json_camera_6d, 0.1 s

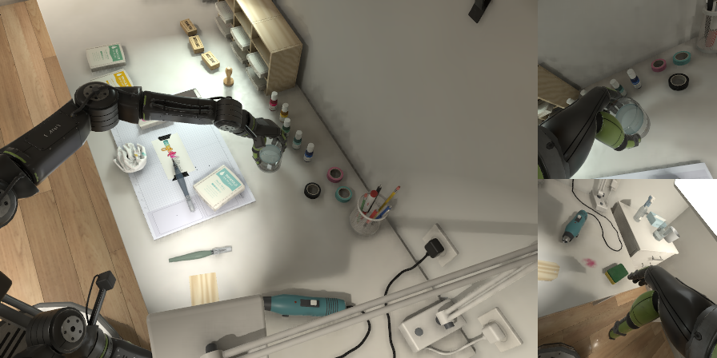R -229 350 852, -9 52 85, 94 32 -10, 96, tips 15 -12 123, 21 106 124, 4 106 125, -13 107 122, -28 104 102. L -1 -69 1289, 2 64 77, -80 47 -37, 63, tips 16 -13 125, 21 -91 126, 4 -90 125, -12 -85 121, -28 -87 109. Camera 1112, 9 -52 -85
{"right": {"position": [-0.229, 0.350, 0.852], "rotation": [0.323, -0.793, 0.516, 0.942, 0.321, -0.097], "gripper": 0.096, "thumb": [0.015, -0.012, 0.123], "index": [0.021, 0.106, 0.124], "middle": [0.004, 0.106, 0.125], "ring": [-0.013, 0.107, 0.122], "little": [-0.028, 0.104, 0.102]}, "left": {"position": [-0.001, -0.069, 1.289], "rotation": [0.599, 0.606, -0.523, -0.800, 0.470, -0.372], "gripper": 0.063, "thumb": [0.016, -0.013, 0.125], "index": [0.021, -0.091, 0.126], "middle": [0.004, -0.090, 0.125], "ring": [-0.012, -0.085, 0.121], "little": [-0.028, -0.087, 0.109]}}

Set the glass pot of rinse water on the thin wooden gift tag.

{"right": {"position": [-0.229, 0.350, 0.852], "rotation": [0.324, -0.794, 0.515, 0.942, 0.321, -0.098], "gripper": 0.096, "thumb": [0.015, -0.012, 0.123], "index": [0.021, 0.106, 0.124], "middle": [0.004, 0.106, 0.125], "ring": [-0.013, 0.107, 0.122], "little": [-0.028, 0.104, 0.102]}, "left": {"position": [0.000, -0.072, 1.284], "rotation": [0.599, 0.605, -0.524, -0.800, 0.471, -0.371], "gripper": 0.048, "thumb": [0.017, -0.037, 0.120], "index": [0.021, -0.079, 0.126], "middle": [0.004, -0.078, 0.124], "ring": [-0.012, -0.085, 0.121], "little": [-0.027, -0.086, 0.109]}}
